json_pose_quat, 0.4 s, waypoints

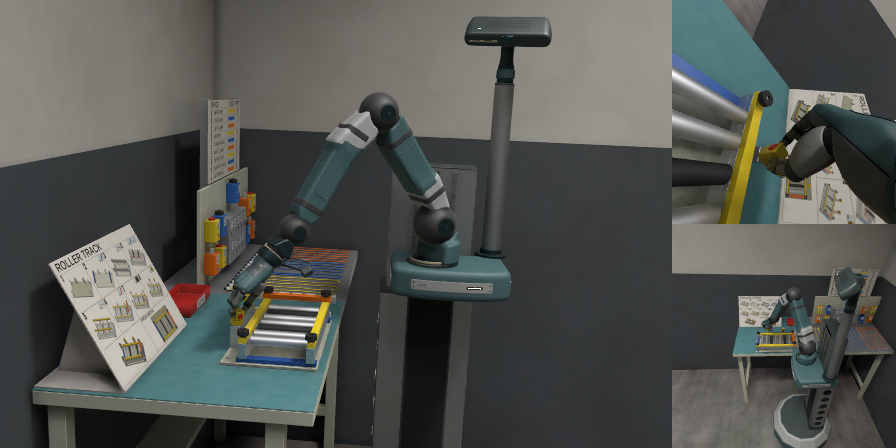R 317 -471 97, -22 -37 -90, 86 -51 0, 10, tips 16 29 124, 15 63 125, 6 45 63. Base. Camera 1887 -149 628, -98 -6 -19, -7 100 4
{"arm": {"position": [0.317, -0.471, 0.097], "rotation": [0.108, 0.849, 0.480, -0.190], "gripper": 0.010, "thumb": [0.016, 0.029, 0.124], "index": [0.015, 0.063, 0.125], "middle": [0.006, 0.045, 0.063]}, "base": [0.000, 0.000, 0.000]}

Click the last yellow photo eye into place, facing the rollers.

{"arm": {"position": [0.316, -0.471, 0.097], "rotation": [0.108, 0.849, 0.480, -0.191], "gripper": 0.016, "thumb": [0.016, 0.024, 0.124], "index": [0.015, 0.068, 0.125]}}
